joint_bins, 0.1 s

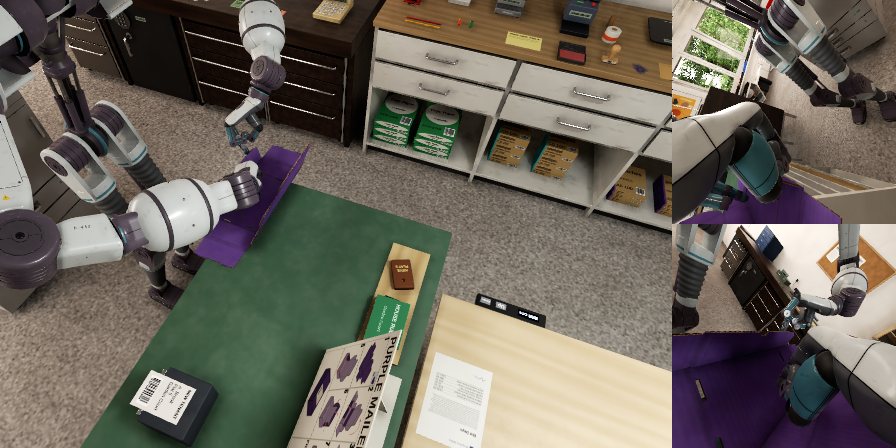R joints 79 43 -97 103 118 -43 -88, 524 8 888, 11 29 -95, -51 84 19, 0, tips 29 55 100, 26 60 154, 9 54 93. L joints 69 69 -93 122 110 -45 -116, 402 167 879, 31 -37 -88, 75 67 -1, 0, tips 30 -54 100, 26 -60 154, 8 -55 93. Torso joints 551. Base. Camera 1019 -703 1879, -19 56 -81, 93 36 3

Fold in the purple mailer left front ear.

128 128 128 128 128 128 128 0 128 128 128 128 128 128 128 128 128 128 128 128 128 128 128 127 0 128 128 128 128 128 128 128 128 128 128 128 128 128
